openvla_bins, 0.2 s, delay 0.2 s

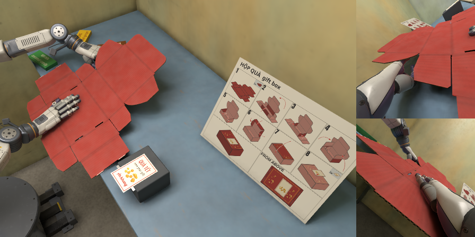R -442 5 1135, 43 16 89, 51 -86 -10, 31, tips 56 104 75, 26 145 96, 5 155 100, -18 147 96, -40 125 83. L -330 -207 1241, 37 70 61, -86 1 51, 0, tips 38 -83 86, 27 -143 97, 6 -40 64, -10 -38 59, -21 -38 55. Camera 1604, -1 -65 -76

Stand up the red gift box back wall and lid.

125 130 127 117 120 133 76 129 128 128 128 128 128 128 128 128 128 127 129 128 128 128 126 128 120 126 137 133 0 128 128 128 129 128 127 128 128 128 128 128 128 128 128 128
